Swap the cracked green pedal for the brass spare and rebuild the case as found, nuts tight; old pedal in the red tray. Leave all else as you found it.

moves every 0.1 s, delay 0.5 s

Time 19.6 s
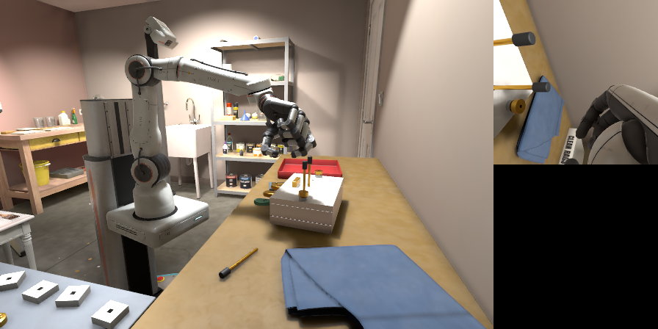C514 R527540437473566430590493458020t524537654i524595656m509561605r486557594l470556584e413477504

R521516528489498507500
R509525511494499505500
R500528497497500503500
R497527493
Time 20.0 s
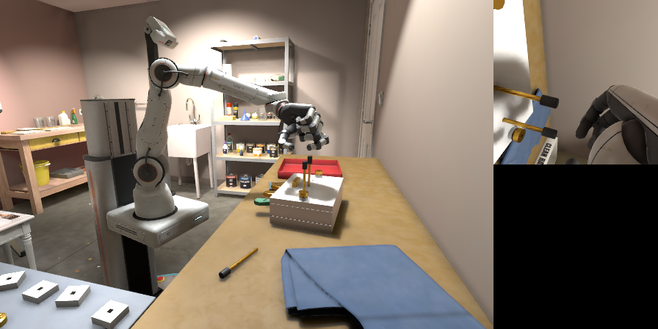C514 R542539457469544416593495464020t524537654i524595656m509561605r486557594l470556584e431481508

R497517495
R498507497
hold
R498499499501500500500
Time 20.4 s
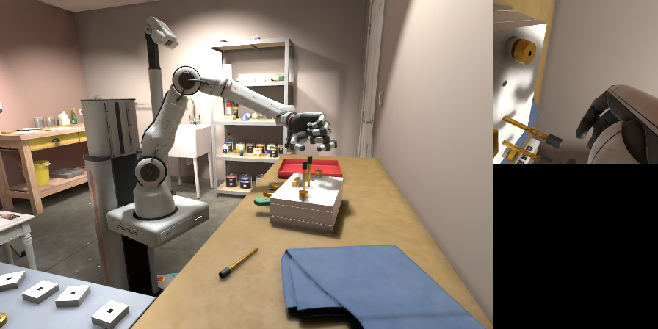C514 R552544470468527409594499467020t524537654i524595656m509561605r486557594l470556584e446487514

hold
hold
Rt500505500i500495500
hold
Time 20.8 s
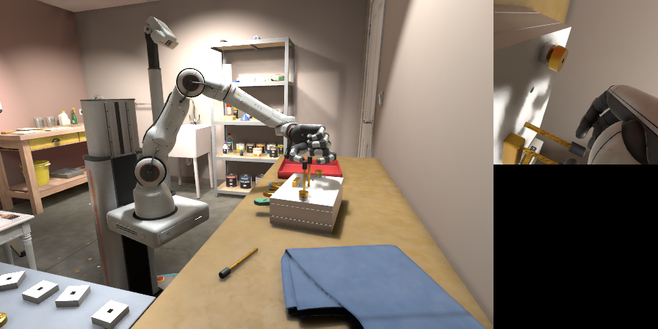C514 R551552468468526409594499467020t524537654i524595656m509561605r486557594l470556584e449488515

Ri500495500
R499499500t500502500i500495500
Rt500502500i500495500
Rt500502500i501495500
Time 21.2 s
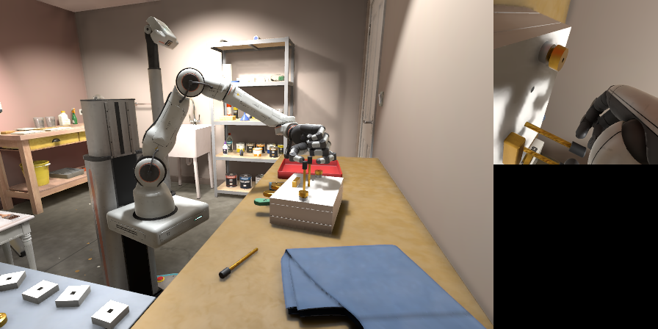C514 R551552468468526409594500467020t524537654i524595656m509561605r486557594l470556584e448488514

Rt500503500i501495500
Rt500503500i501495500
Rt500504500i500495500
Rt500504500i500495500
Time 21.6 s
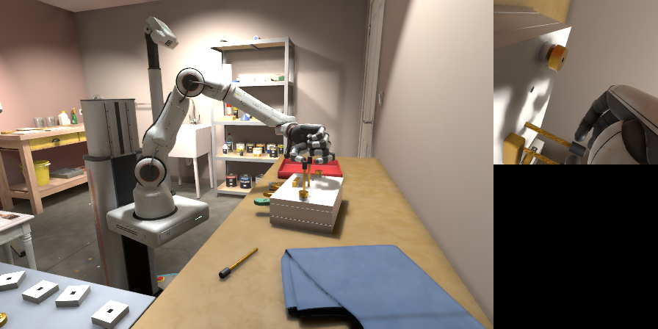C514 R551552468468526409594500467011t524543655i525589657m509561605r486557594l470556584e448488514

Rt500504500i500495500
Rt501502499i501497498r500500499
Rt501507496i502492495m500501497r500500496l500500497
Rt502513493i503487492m500500495l501500496
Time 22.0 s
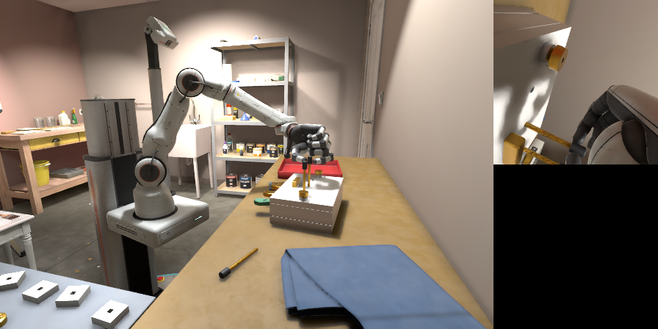C514 R551552468468526409594500467005t524546655i526583657m509561605r486557594l470556584e448488514

Rt501514493r500500496l501501496
Rt501515494i502486493m500500495r500500496l501501496
Rm500500496r500500496
Rm500500496r500501496l500501497
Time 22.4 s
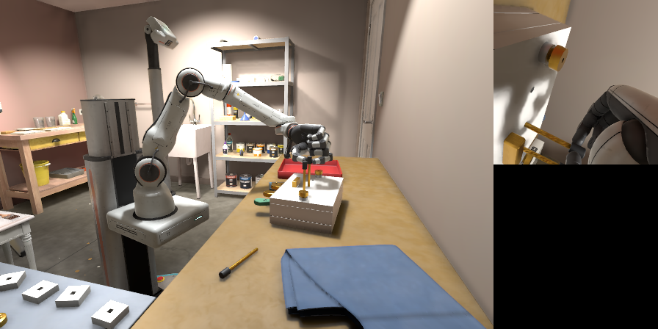C514 R551552468468526409594500467002t524548655i526580657m509561605r486557594l470556584e448488514

Rt502514494m500500496r500501496l500501497
R499492499
R499481499m500500496r499501496l500501497
R498470500m500501496l500501497
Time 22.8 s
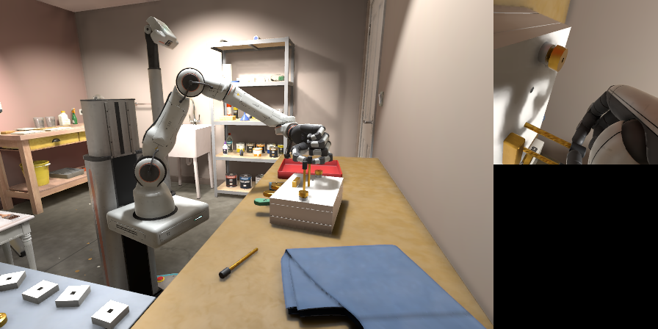C514 R551552468468526409594500467000t524549654i526579656m509562598r486557588l470557579e448488514

R498464500
R495466496503501498500m500502498r500502498l500501499
R488473488509502495500
R482480481513502492500
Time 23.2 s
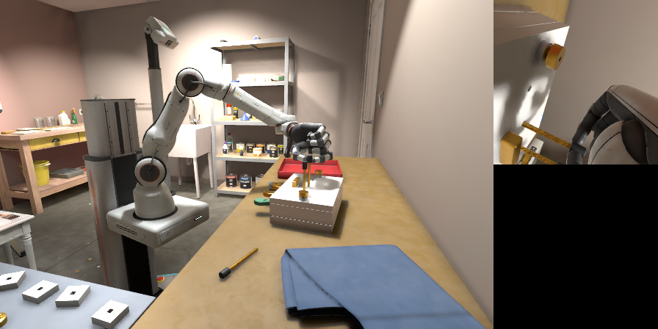C514 R551550468468526409594500467000t524549654i526579656m509562594r486558584l470558575e448488514

R479487479516503491500m500500499r499502499
R479493479516503491500
R480494479516503491500
R479494478517504490500
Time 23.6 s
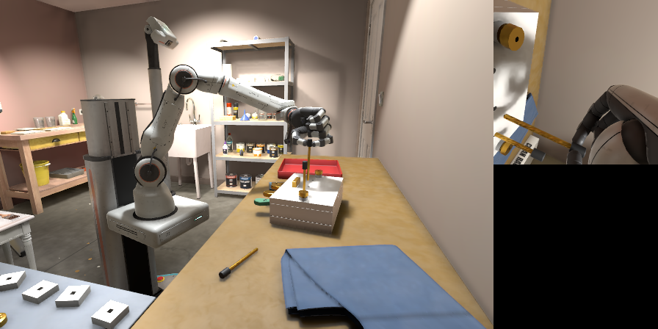C514 R550537467468530410594499466001t524549654i526579656m509564590r486559580l469559573e443485513

R479495478517504490500
R478495477516503490500
R478495478516503491500
R478495477516503491500
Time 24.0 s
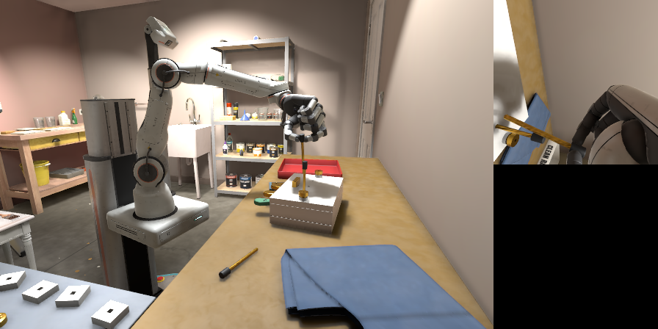C514 R542533458470554421592495461001t524549654i526579656m509564589r485561580l469560572e430480508

R477496476516503491500
R476499474517503490500
R476503470516504490500
R475511464515504491500
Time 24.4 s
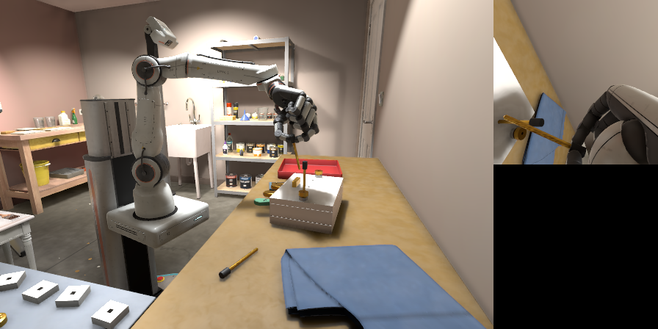C514 R533533450475575439589493455001t524549654i526579656m509564589r485561580l469560572e416478505

R475519459514503492500
R476524457513503493500
R478528457510503493500
R480531458508502494500
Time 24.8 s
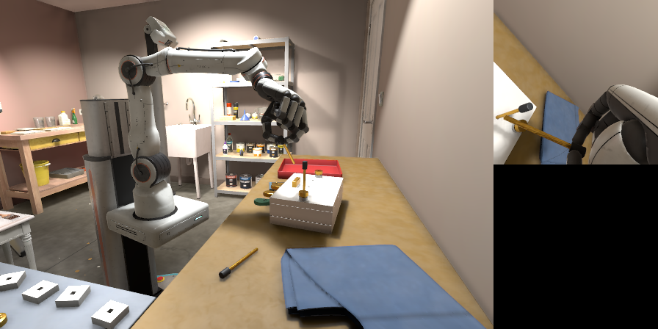C514 R524533440485591461586493449001t524549654i526579656m509564589r485561580l469560572e405477506

R480531459508502495500
R480532458508502495500
R480532458507502495500
R481532458507502496500
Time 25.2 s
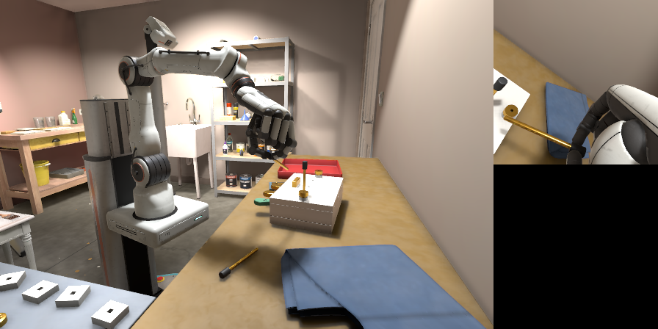C514 R514542423494598482583495444001t524549654i526579656m509564589r485561580l469560572e403478508

R481531459508502496500
R481531459507502495500
R480532458507502495500
R480532458507502495500
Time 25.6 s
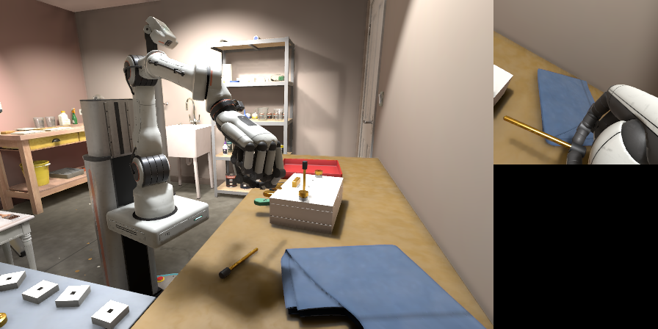C514 R506557405501600494581496441001t524549654i526579656m509564589r485561580l469560572e409477503

R480532458507502495500
R483530465506502496500
R488529475505501497500
R493527486502501498500
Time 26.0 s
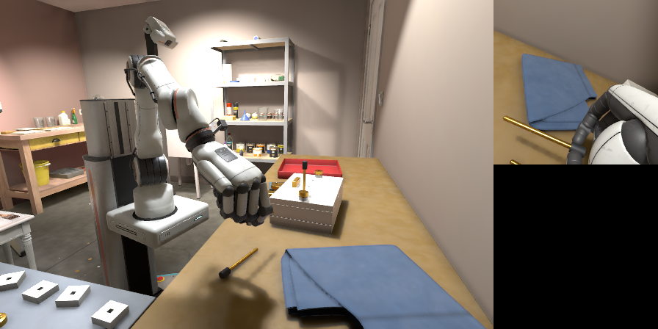C514 R498570387508599506579498439001t524549654i526579656m509564589r485561580l469560572e416479489

R497522495500501499500
R499518500
R500515502
R500511502
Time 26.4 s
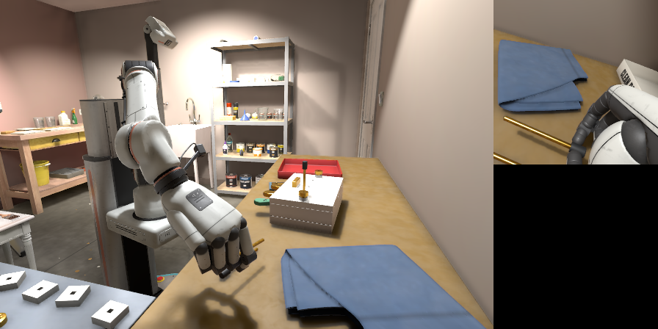C514 R490585371514597517578500437001t524549654i526579656m509564589r485561580l469560572e420486470

hold
hold
R500499502
hold
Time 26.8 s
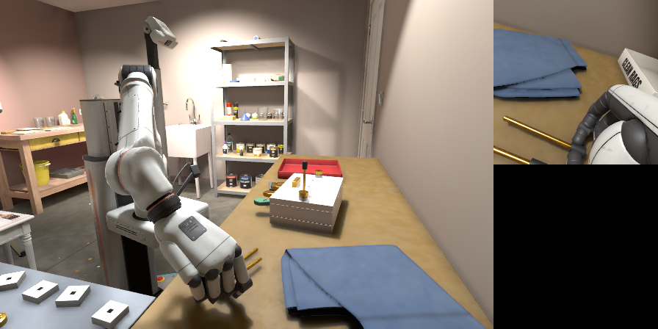C514 R489594368516597519577500437001t524549654i526579656m509564589r485561580l469560572e421490462

Rt501507497i501493496
Rt501500500i500499500
Rt500499500i500501500
Rt500498500i500501500
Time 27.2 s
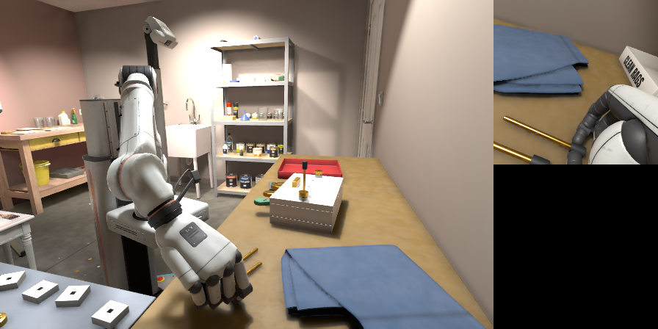C514 R489597368516597518577500437001t524549654i526579656m509564589r485561580l469560572e421490461

Rt500498500i500502500
Rt500497500i500502500
Rt500491502i499511499m500499506r500497504l501497503
Rt500488500i498515499m500499508r501496505l500498504
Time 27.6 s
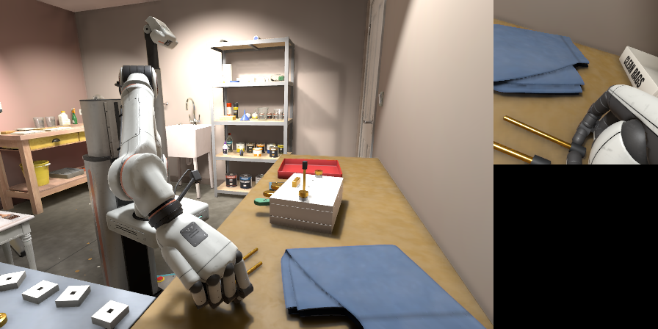C514 R489597368516597518577499437003t524548654i526580657m509564589r485561580l469560572e421490461

Rt499488500i498511499m499501510r500497509l501497508
Rt499491500i499504500m499500509r500499507l501499505
Rm500499507r500499505
Rm500498505r500500503l501500502
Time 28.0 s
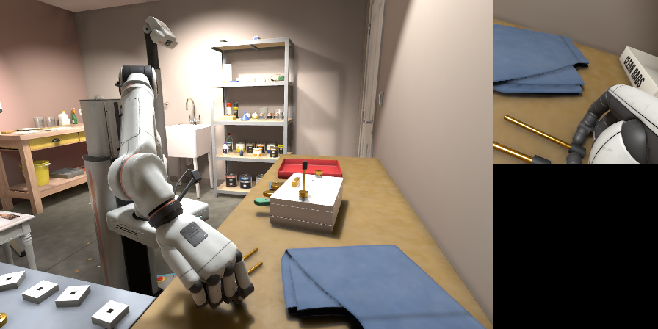C514 R489597368516597518577500437007t524545654i526583657m509564589r485561580l469560573e422490461

R500491501m500500503r500500503l500500502
R501477503498500501500t500500501m500500502r500500503l500500502
R506465510494499503500t500504500l500500502
R512460521489497506500t501506500l501500502
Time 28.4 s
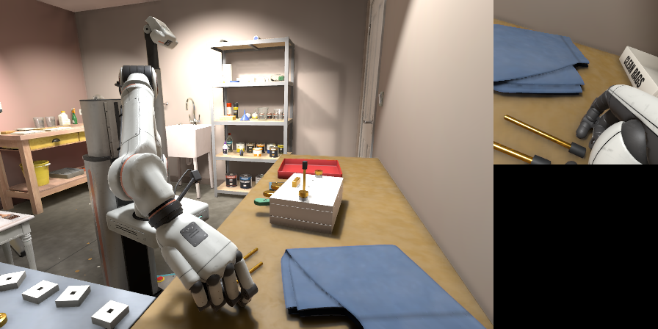C514 R489597368516597518577500437025t524533654i524596656m509563601r486557589l469556580e421490461

R517460529486497508500r500500501
R518462530484497509500l501499501
R518463530484496510500
R518464530484496510500
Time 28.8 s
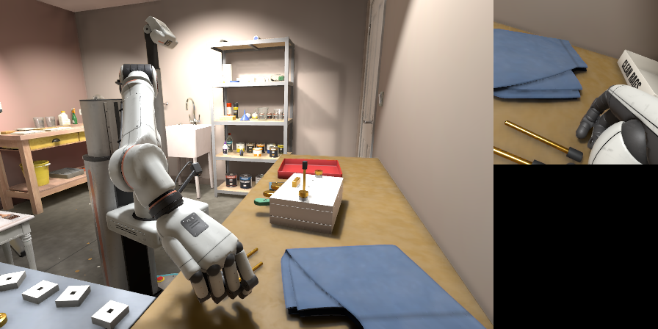C514 R490591369515598516577499437026t523532655i524596656m509562605r486557593l469556582e421489464

R518465529484497509500
R518466529485497509500
R517467529486496509500
R517469529485496509500
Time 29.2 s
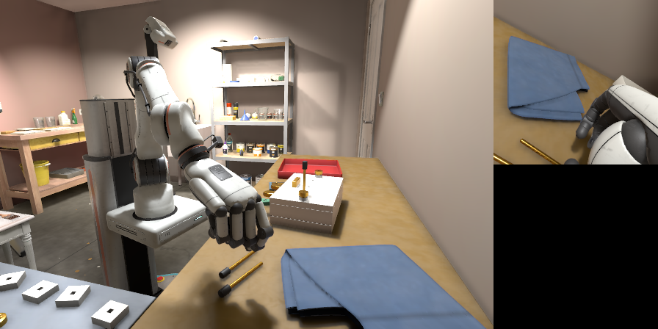C514 R496574379502600495580495441020t524537655i524596656m509562605r486557594l470556584e419481482

R517472530485497509500
R519475531485497509500
R521478534485497510500
R523484538485497510500
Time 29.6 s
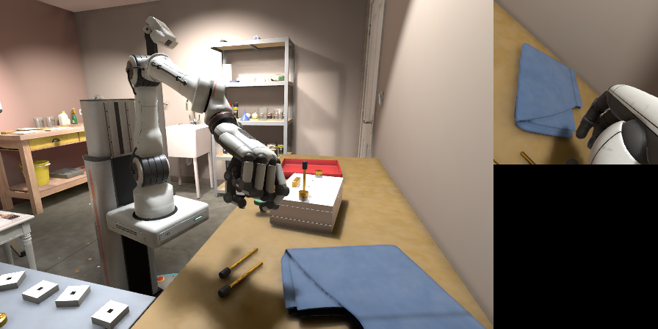C514 R504559391490595471584493446020t524538655i524596656m509562605r486557594l470555584e414478498

R526488541484497509500
R528493544484497509500
R529497546484496510500
R529500548484496510500
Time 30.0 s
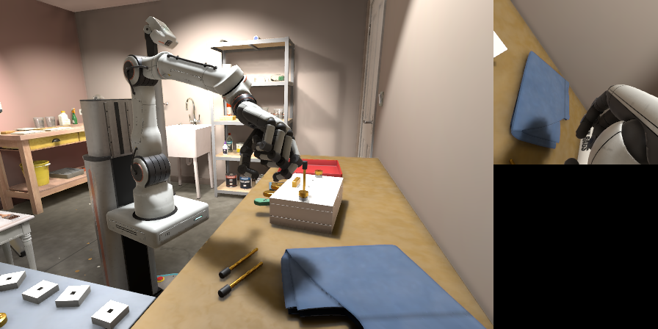C514 R512546403480584449587492452020t524538655i524596656m509562605r486557594l470555584e409477504

R528501546485497510500
R529501546485497510500
R529503545485498510500
R526508542485498510500
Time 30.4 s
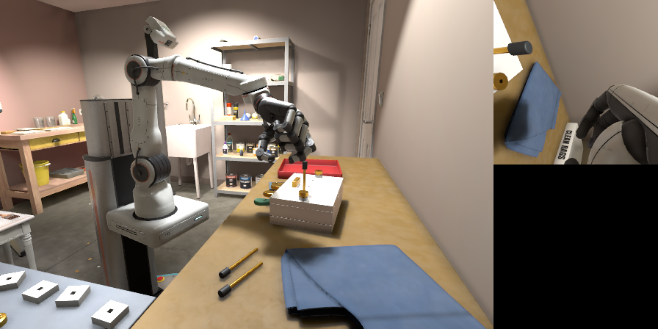C514 R523540421472566430590493458020t524538655i524596656m509562605r486557594l470555584e410477504

R522515534487498509500
R511523516492499505500
R502527501497499503500
R497525493
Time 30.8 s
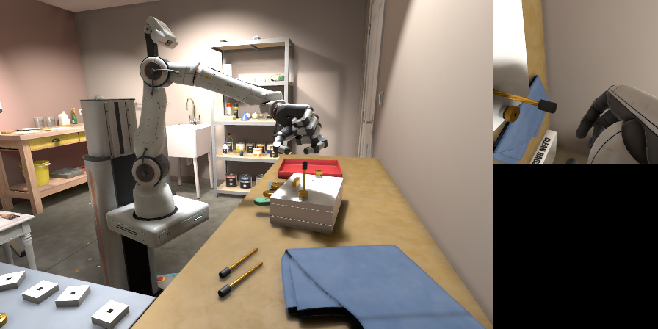C514 R536539441469543415593496464020t524538655i524596656m509562605r486557594l470555584e423479505

R496519493
R497511496
hold
hold
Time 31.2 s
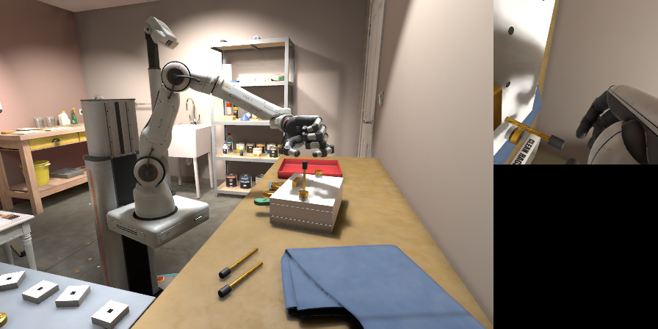C514 R544545453468526409594499467020t524538655i524596656m509562605r486557594l470555584e438483509

hold
Rt500503500i500496500
Rt500504500
Ri500495500
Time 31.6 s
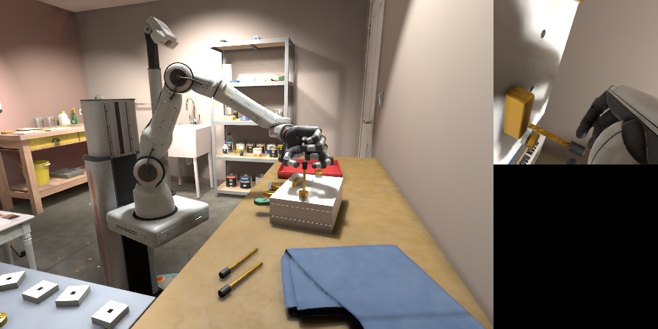C514 R544552451468526409594500467020t524538655i524596656m509562605r486557594l470555584e441484509

Rt500503500i500495500
hold
Rt500502500i501495500
Rt500503500i501495500
Rt500503500i501495500
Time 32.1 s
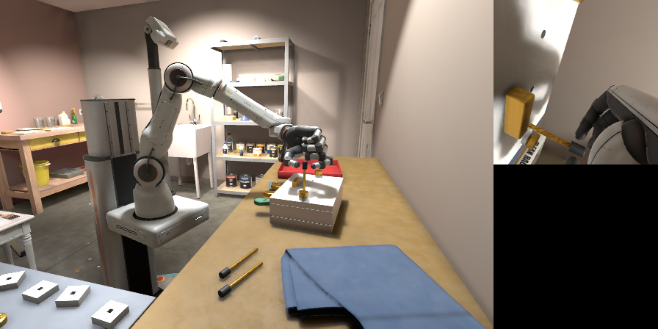C514 R544552451468526409594500467015t524541655i524593656m509562605r486557594l470555584e441484509

Rt500504500i500495500
Rt500504500i500495500
Rt500504500i500495500
Rt500500499i500498500
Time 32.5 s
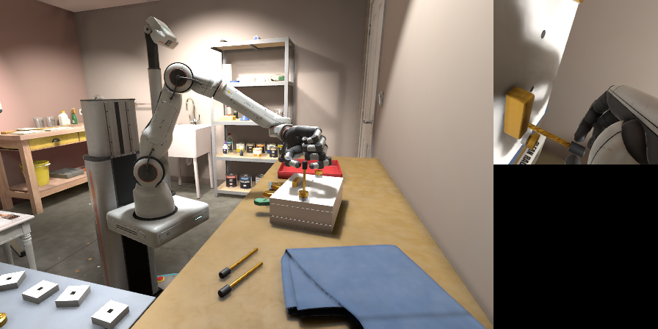C514 R544552451468526409594500467010t524543655i525587657m509562605r486557594l470555584e441484509

Rt501503498i501496498m500500499r500501499
Rt501509495i502491494m500500496r500500496l500501497
Rt502514494i503486492m500500495l501501496
Rm500500495r500500496
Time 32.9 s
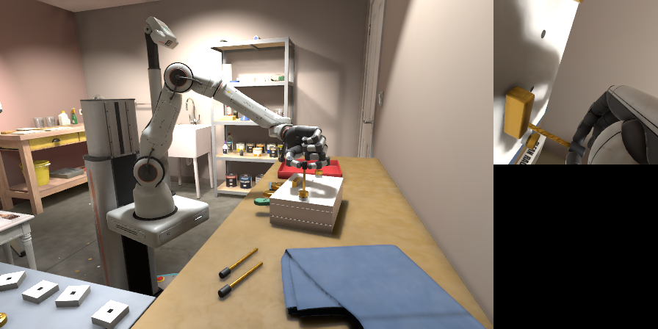C514 R544552451468526409594500467003t524547655i526582657m509562605r486557594l470555584e441484509

Rt501514494i502487493m500500495r500500496l501501496
Rm500500496r500500496
Rm500500496r500501496l500501497
Rm500500496r500501496l500501497
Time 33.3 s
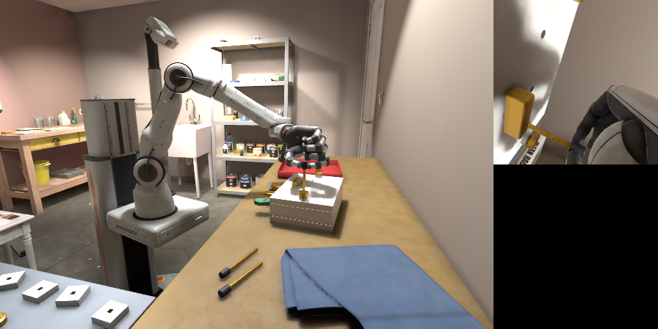C514 R544552451468526409594500467001t525549654i526580656m509562603r486557592l470556583e441484509

hold
R499495500t502513495m500500496r500501496l500501497
R499484500
R499473500m500501497r499501497l500501497
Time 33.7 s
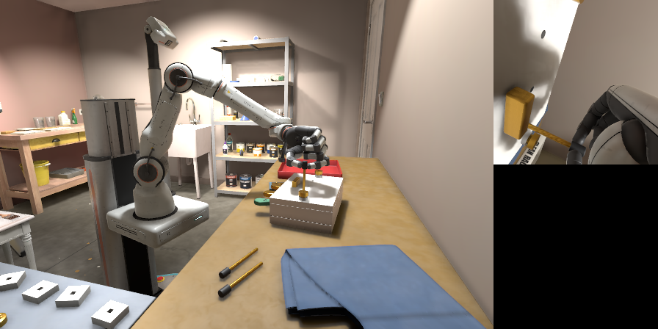C514 R544552451468526409594500467000t525549653i526580656m509562597r486557587l470557578e441484509

R498468499
R497466497502501499500m500502498r499502499l500501499
R493471490507502496500
R490479483511503493500
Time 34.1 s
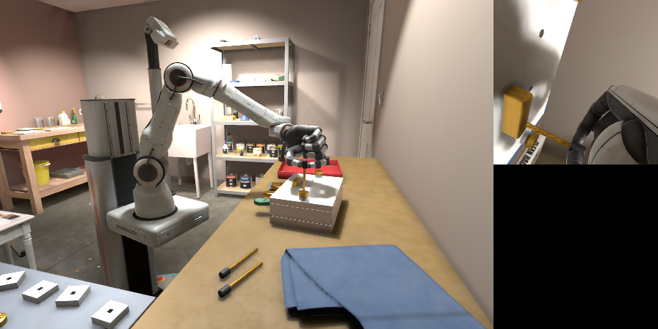C514 R544551451468526409594500467000t525549654i526580656m509562592r486558582l469558574e440484509

R488490478514503491500r500502499
R488496477516503491500
R487499477516503491500
R487499477515503490500
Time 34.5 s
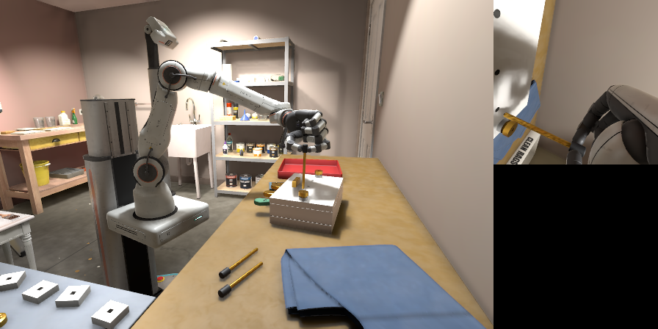C514 R543538450468529410594500466001t525549654i526580656m509564589r486559580l469559572e435482508

R486499476516503490500
R486499476516503491500
R486499476516503491500
R486500476516503490500
